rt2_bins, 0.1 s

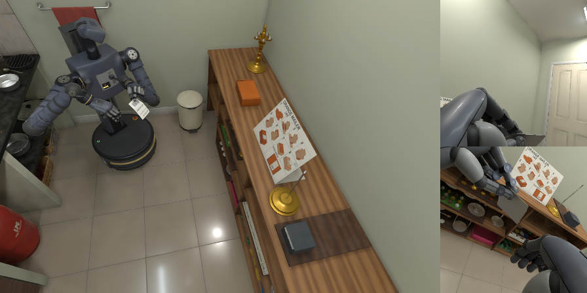R 457 -189 203, 8 7 -99, 78 61 11, 65, tips 15 6 124, 21 87 126, 4 87 125, -12 88 122, -27 90 109. L 497 -52 260, 75 -61 -25, -58 -43 -69, 0, tips 16 -40 124, 17 -51 126, 6 -44 67, -10 -42 60, -22 -41 54. Base. Camera 1450 -534 1186, -34 49 -80, 76 65 7

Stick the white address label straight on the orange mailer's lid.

0 128 128 128 128 128 128 81 128 128 128 128 128 128 128 128 128 128 128 128 128 128 128 128 128 128 128 128 128 255 128 128 128 128 128 128 128 128 128 128 128 128 128 128 128 133 128 131
